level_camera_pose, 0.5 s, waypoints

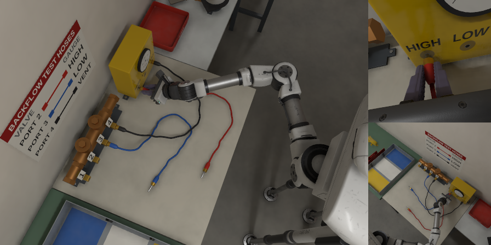R -131 1225 627, -76 57 30, 37 1 93, 16. Camera 1279, 2 93 36, 100 -3 0
R467806407424557530537501593016

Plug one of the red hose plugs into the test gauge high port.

R462806409423556530537500593000
